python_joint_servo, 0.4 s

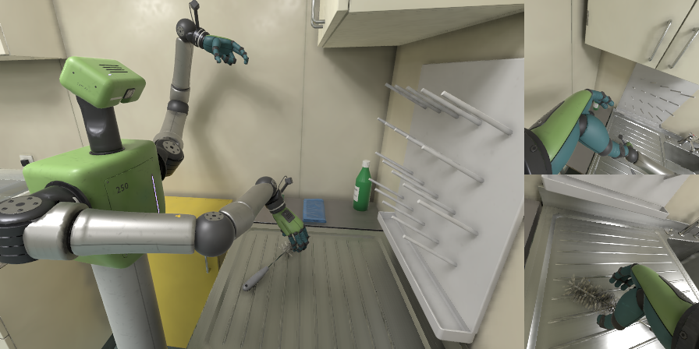R joints 81 -19 -94 67 -129 88 -59, 502 255 62, -2 26 -96, 88 -45 -14, 66, tips 15 6 124, 21 88 126, 4 86 125, -12 87 122, -27 81 109. L joints 49 117 22 98 120 -92 79, 252 404 659, 54 -57 -62, -74 -67 -3, 84, tips 15 3 124, 24 -94 125, 6 -98 125, -10 -40 66, -22 -39 60. Camera 598 -526 615, -24 90 -36, 97 25 -2
right.servo_j([1.408, -0.339, -1.649, 1.164, -2.246, 1.532, -1.029])
right.gripper.move(0.066)
right.move_thumb(0.015, 0.006, 0.124)
right.move_index(0.021, 0.088, 0.126)
right.move_middle(0.004, 0.086, 0.125)
right.move_ring(-0.012, 0.087, 0.122)
right.move_little(-0.027, 0.081, 0.109)
left.servo_j([0.849, 2.050, 0.388, 1.710, 2.099, -1.613, 1.377])
left.gripper.move(0.084)
left.move_thumb(0.015, 0.003, 0.124)
left.move_index(0.024, -0.094, 0.125)
left.move_middle(0.006, -0.098, 0.125)
left.move_ring(-0.010, -0.040, 0.066)
left.move_little(-0.022, -0.039, 0.060)

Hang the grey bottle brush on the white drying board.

right.servo_j([1.329, -0.348, -1.635, 1.135, -2.331, 1.526, -1.044])
right.gripper.move(0.054)
right.move_thumb(0.015, 0.012, 0.124)
right.move_index(0.021, 0.082, 0.126)
right.move_middle(0.004, 0.078, 0.125)
right.move_ring(-0.012, 0.079, 0.122)
right.move_little(-0.027, 0.074, 0.109)
left.gripper.move(0.068)
left.move_thumb(0.015, -0.006, 0.124)
left.move_index(0.024, -0.086, 0.125)
left.move_middle(0.007, -0.090, 0.125)
left.move_little(-0.021, -0.039, 0.060)
